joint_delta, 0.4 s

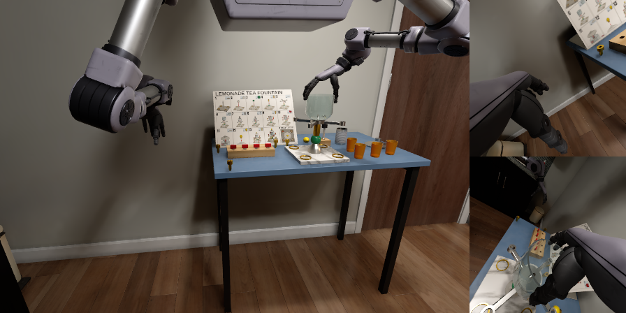R joints -10 64 126 92 -65 -47, 371 -316 249, 3 8 -100, 28 96 9, 96, tips 15 -8 123, 27 112 121, 5 111 124, -16 105 122, -39 100 104. L joints -27 24 126 12 -60 16, 346 344 125, 0 0 -100, -100 0 0, 96, tips 15 12 123, 26 -105 124, 5 -106 125, -16 -106 122, -40 -102 103. Torso joints 617. Base. Camera -581 175 361, 93 -13 -33, -14 -99 -1

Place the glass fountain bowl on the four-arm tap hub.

R503493500493491503500t500499500i500501500m500501499r500501500l500501499 L500501500500500501500 B500500500
